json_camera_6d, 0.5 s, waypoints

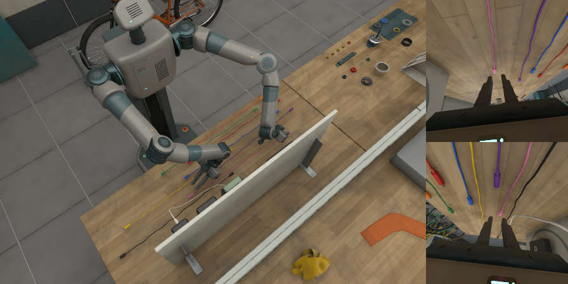R -94 231 1537, -54 72 42, 62 69 -38, 26. L 421 -62 1682, 57 -5 82, -62 -68 39, 26. Base. Camera 2341, -3 -48 -88
{"right": {"position": [-0.094, 0.231, 1.537], "rotation": [0.568, -0.055, 0.821, 0.618, 0.687, -0.382], "gripper": 0.026}, "left": {"position": [0.421, -0.062, 1.682], "rotation": [-0.541, 0.729, 0.420, -0.620, -0.683, 0.387], "gripper": 0.026}, "base": [0.000, 0.000, 0.000]}

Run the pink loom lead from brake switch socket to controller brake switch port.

{"right": {"position": [-0.094, 0.240, 1.541], "rotation": [0.570, -0.058, 0.820, 0.621, 0.683, -0.383], "gripper": 0.026}, "left": {"position": [0.425, -0.062, 1.691], "rotation": [-0.541, 0.729, 0.419, -0.618, -0.683, 0.390], "gripper": 0.026}, "base": [0.000, 0.000, 0.000]}
